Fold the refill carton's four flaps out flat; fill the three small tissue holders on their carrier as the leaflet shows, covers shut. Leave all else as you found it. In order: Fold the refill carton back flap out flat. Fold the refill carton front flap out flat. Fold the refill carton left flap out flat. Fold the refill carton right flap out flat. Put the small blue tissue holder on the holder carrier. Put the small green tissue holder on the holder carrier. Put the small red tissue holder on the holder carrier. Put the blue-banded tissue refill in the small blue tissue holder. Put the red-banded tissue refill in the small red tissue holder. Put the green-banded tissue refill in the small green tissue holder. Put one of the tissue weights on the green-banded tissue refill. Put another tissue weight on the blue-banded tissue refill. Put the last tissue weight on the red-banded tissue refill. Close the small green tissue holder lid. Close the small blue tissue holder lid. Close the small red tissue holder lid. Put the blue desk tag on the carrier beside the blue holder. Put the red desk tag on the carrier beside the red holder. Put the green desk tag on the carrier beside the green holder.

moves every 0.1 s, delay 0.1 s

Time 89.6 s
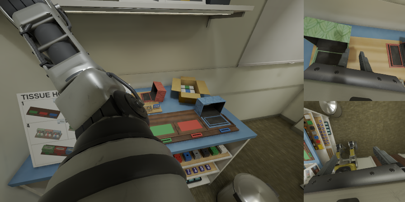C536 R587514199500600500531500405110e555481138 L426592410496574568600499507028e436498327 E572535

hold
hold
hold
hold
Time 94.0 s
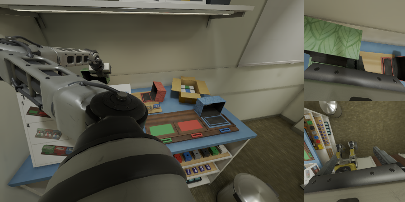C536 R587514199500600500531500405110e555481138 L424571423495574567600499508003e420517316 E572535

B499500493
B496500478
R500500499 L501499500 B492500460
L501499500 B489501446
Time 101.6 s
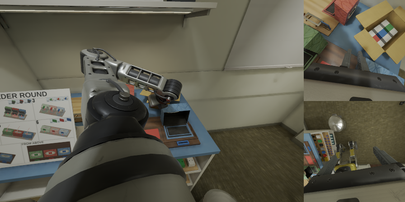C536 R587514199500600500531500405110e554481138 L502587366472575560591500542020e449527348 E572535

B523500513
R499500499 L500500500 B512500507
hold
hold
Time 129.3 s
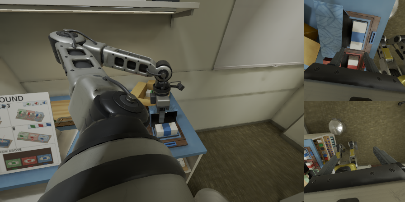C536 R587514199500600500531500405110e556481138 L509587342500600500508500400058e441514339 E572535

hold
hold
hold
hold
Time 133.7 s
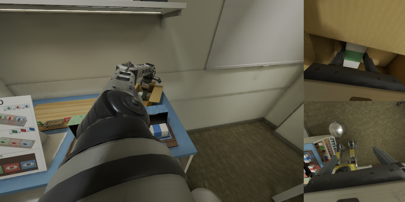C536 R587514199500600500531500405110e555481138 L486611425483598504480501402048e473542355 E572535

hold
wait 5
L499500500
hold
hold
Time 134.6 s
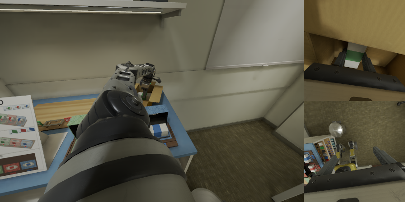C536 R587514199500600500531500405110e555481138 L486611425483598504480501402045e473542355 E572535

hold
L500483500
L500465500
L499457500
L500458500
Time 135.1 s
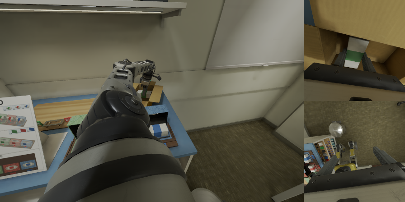C536 R587514199500600500531500405110e555481138 L486601425483598504480501402045e470537355 E572535

L500458500
L500461500
L499476500
L500493500
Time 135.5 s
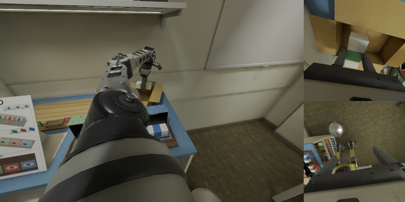C536 R587514199500600500531500405110e555481138 L486584425483598504480501402045e469534355 E572535

hold
hold
B498500500
B490500500
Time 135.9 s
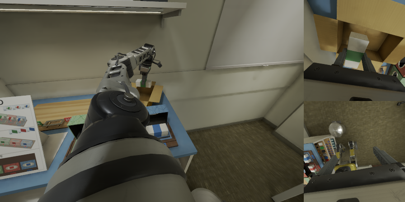C536 R587514199500600500531500405110e555481138 L486583425483598504480501402045e469535355 E572535

B475500500
B462500500
B456500500
B460500500
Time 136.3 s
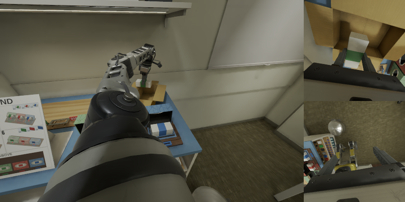C536 R587514199500600500531500405110e553481137 L486584425482598504480501402045e467535355 E572535

B473500500
B489500499
B492500495
B483500488
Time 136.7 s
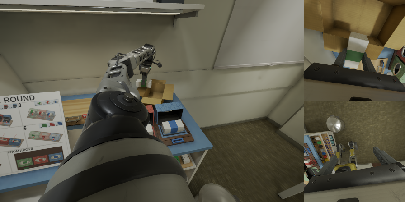C536 R587514199500600500531500405110e554481138 L486584425483598504480501402045e469535355 E572535

B468501480
B456501473
L500500500 B447501468
R499500499 B441502464
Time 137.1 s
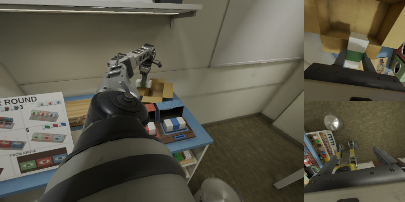C536 R587514199500600500531500405110e551481136 L486584425482598504480500402045e468535354 E572535

B437502462
B436502462
B439502463
L501500500 B443502465
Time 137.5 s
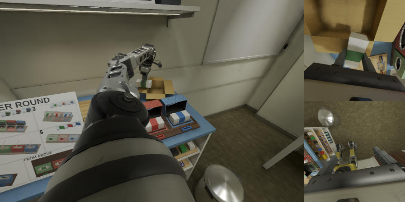C536 R587514199500600500531500405110e550481136 L486584425483598504480501402045e469535355 E572535

B450502469
L500500500 B459501475
B471501482
R502501501 L500501500 B483500489
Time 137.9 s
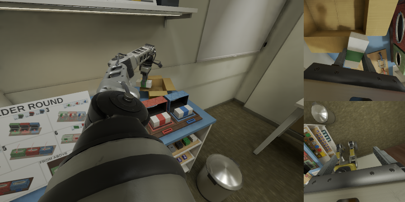C536 R587514199500600500531500405110e553481137 L486583425483598504480501402045e470535355 E572535

hold
R502500501
hold
hold
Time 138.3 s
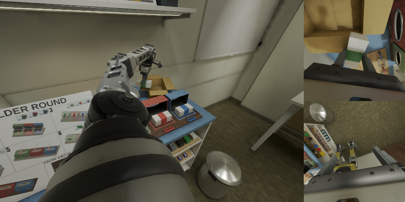C536 R587514199500600500531500405110e555481138 L486584424482598504480501402045e469535355 E572535

R499500500 L499499500
hold
hold
L502495484500497500500
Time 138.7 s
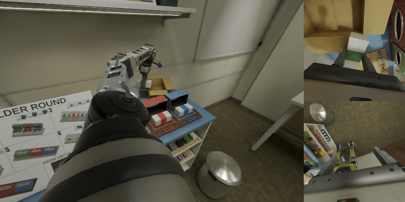C536 R587514199500600500531500405110e555481138 L486584425483598504480501402045e469534355 E572535

L503491467500494500500
L502489456500493500500
L504489451499492500500
L504489447499491500500
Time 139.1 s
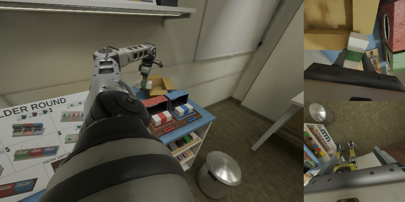C536 R587514199500600500531500405110e555481138 L487580410482598504488501401045e453524349 E572535

L504488446499491499500e471482481
L504489446499490499500e474487481
L503492446499490500500e477488481
L500495445499489500500e478488480
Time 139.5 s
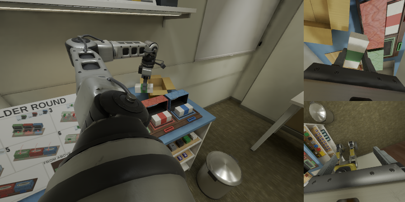C536 R587514199500600500531500405110e555481138 L489575387482598501502501400045e441517341 E572535

L496498445499487500500e478489478
L491500446499486500500
L487500447499484500500
L485505450499483499500
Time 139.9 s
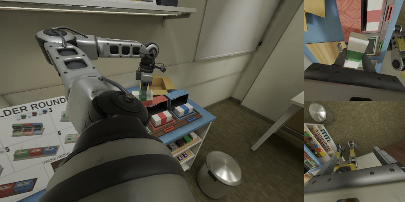C536 R587514199500600500531500405110e555481138 L486574364482598497521501402045e431511330 E572535

L484516454499483499500
L486529462499486500500e486499480
L490541476499491500500e494504494
L493549486499495500500e501505505
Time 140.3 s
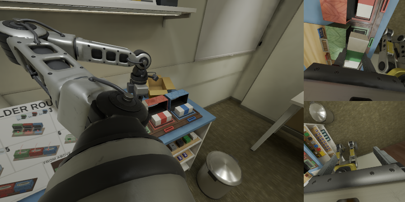C536 R587514199500600500531500405110e555481138 L480584346484598493542500409045e425510322 E572535

L494552491500497500500e506506512
L496542493500498500500e506506512
L498520497
hold
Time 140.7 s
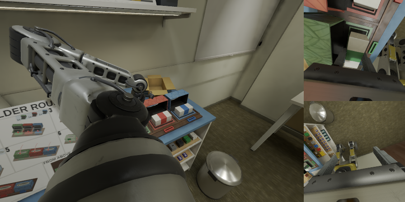C536 R587514199500600500531500405110e555481138 L477603342484598492546500411045e428512326 E572535

L500499500
hold
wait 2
L501500500
L501500501
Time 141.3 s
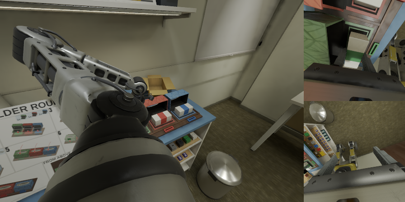C536 R587514199500600500531500405110e555481138 L478603342484598492546500411045e428512326 E572535

hold
hold
hold
L500504500500499499500
L500509500500498499500
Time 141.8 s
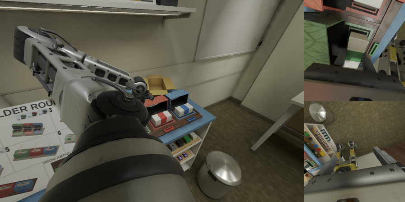C536 R587514199500600500531500405110e555481138 L478603343484598492546500411045e428512326 E572535

L500511500
L500510500500500500513
L500506500
L500502500
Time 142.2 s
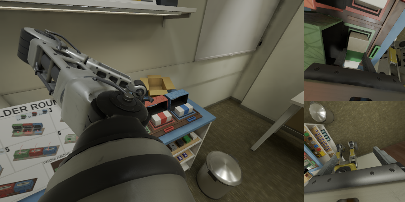C536 R587514199500600500531500405110e555481138 L478608343485599491547499412058e429513328 E572535

hold
hold
hold
L500483500
L500464500e489492482
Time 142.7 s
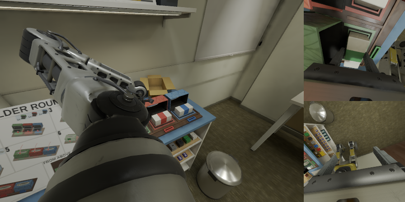C536 R587514199500600500531500405110e555481138 L478605343485599491547499412058e428512327 E572535

L498454498500500501500e487491478
L493453498499500501500e488490476
L481462506497500502500e489491476
L470474514496500502500
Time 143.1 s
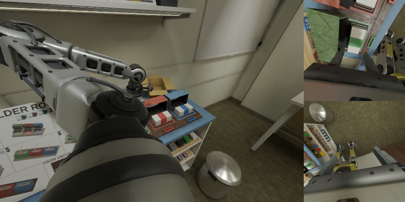C536 R587514199500600500531500405110e555481138 L474587343484598490547499412058e423509317 E572535

L465486525496500502500
L464495533497500502500
L465500537497500502500
L466500539498501502500e503506511
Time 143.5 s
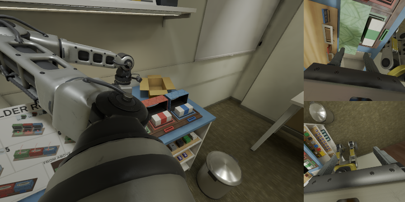C536 R587514199500600500531500405110e555481138 L459583357482597485547495412058e422507314 E572535

L467501540498501502500e504508514
L468503539498500502500e507507517
L472515534e508510519
L479529527e507515519
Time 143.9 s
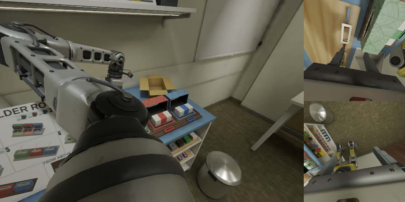C536 R587514199500600500531500405110e555481138 L445586373480596482547493412058e425511322 E572535

L488542515500501501500e506517517
L496545506e506516515
L500530501
hold
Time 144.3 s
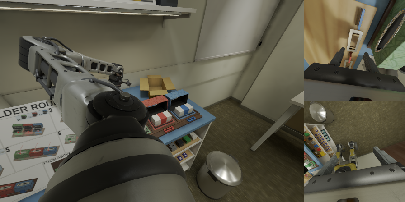C536 R587514199500600500531500405110e555481138 L442602377479596481547493412058e427518327 E572535

hold
hold
L500518501
L499534502
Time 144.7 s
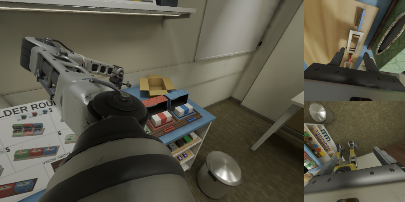C536 R587514199500600500531500405110e555481138 L442605377479596482547494412058e428519329 E572535

L499530502
L500518501
L500508500501500500500
hold
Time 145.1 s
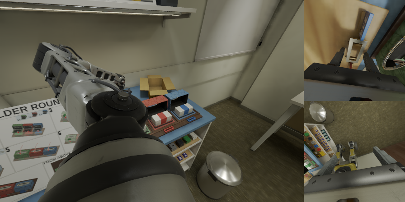C536 R587514199500600500531500405110e555481138 L442614377479596482547494412058e430522332 E572535

hold
L500499500500500500478
hold
L500500500
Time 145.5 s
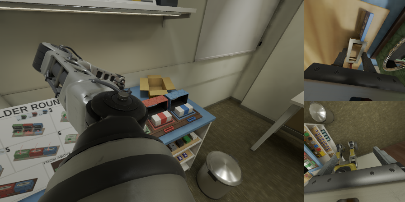C536 R587514199500600500531500405110e555481138 L442614377479596482547494412044e430522332 E572535

hold
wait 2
L500488500500500500490e496498495
L501474499e493493490
L505462493e492486486
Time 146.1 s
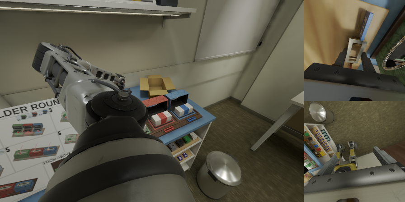C536 R587514199500600500531500405110e555481138 L442611377479596482547494412043e428520329 E572535

L510454487e491480481
L512450484e492479480
L514451481500499501500e493480480
L519459476
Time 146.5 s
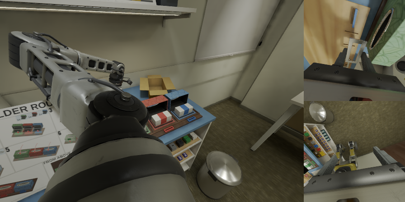C536 R587514199500600500531500405110e555481138 L446590372478596483547495412043e424511321 E572535

L525467470500500500500
L530480464500500500500
L534491460
L536497460501500501500e499497496
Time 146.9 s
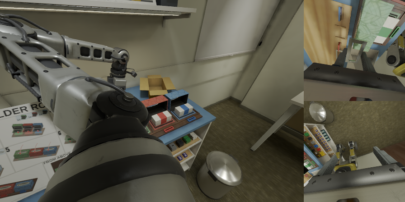C536 R587514199500600500531500405110e555481138 L457578358477596484547497412043e423505315 E572535

L536502462
L533516472501499500500
L530531483501499500500
L524543492
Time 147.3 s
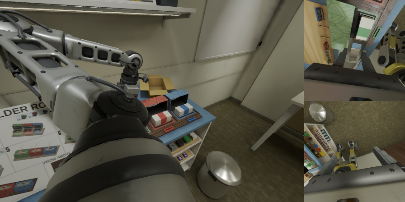C536 R587514199500600500531500405110e555481138 L472582344476596486547499412043e426506321 E572535

L518545497501500500500
L510529499
hold
L500500500
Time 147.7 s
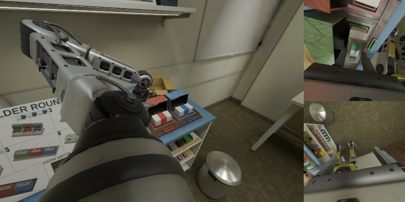C536 R587514199500600500531500405110e555481138 L478597342476596487547500412043e431509329 E572535

hold
L500501500
L500509500e503507505
L500516500
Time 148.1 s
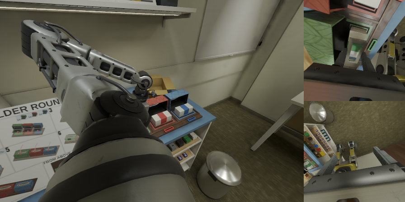C536 R587514199500600500531500405110e555481138 L478598342476596487547500412043e432510330 E572535

L500515501500501500500
L500510500500501500512
L500504500
L500501500
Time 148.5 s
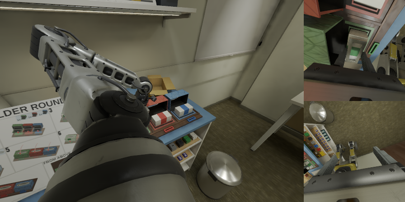C536 R587514199500600500531500405110e555481138 L478604342476596487547500412055e433512332 E572535

hold
L500500500
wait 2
L500490500
L500478500
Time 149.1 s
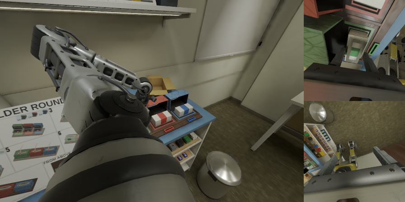C536 R587514199500600500531500405110e555481138 L478602343476596487547500412055e433511331 E572535

L498464501
L494457503e487492479
L481465511e485492475
L466479520e486493474
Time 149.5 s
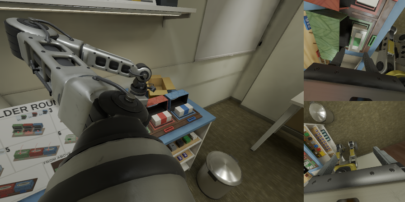C536 R587514199500600500531500405110e555481138 L474586345476596488547500412055e427507322 E572535

L457491525e487496476
L454498526e491499482
L454500526500500501500e493500486
L454500526e494502490
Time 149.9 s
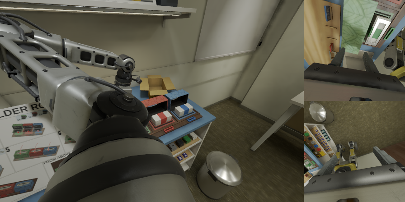C536 R587514199500600500531500405110e555481138 L455584356476596487547500412055e422506314 E572535

L454500526
L453500525
L452500519
L453500512
